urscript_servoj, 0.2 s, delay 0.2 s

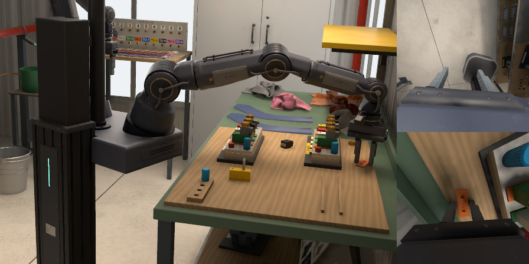R joints 54 60 5 28 -16 77 123, 421 -719 24, 0 0 -100, -11 99 0, 33. L joints 26 2 7 115 -23 58 3, 336 358 169, 0 0 -100, 18 -98 -1, 70. Torso joints 540. Base. Camera -1227 -1316 562, 77 58 -27, 61 -79 4
servoj([0.9507, 1.0407, 0.0812, 0.4876, -0.2863, 1.3415, 2.1426]) # right
rq_move(179) # right
servoj([0.4592, 0.0412, 0.1271, 2.0040, -0.4022, 1.0164, 0.0483]) # left
rq_move(93) # left
set_torso([0.540])
set_base([0.000, 0.000, 0.0000])

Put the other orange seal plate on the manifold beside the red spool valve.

servoj([0.9477, 1.0296, 0.0803, 0.4822, -0.2848, 1.3580, 2.1410]) # right
rq_move(207) # right
set_base([0.000, 0.000, -0.0001])
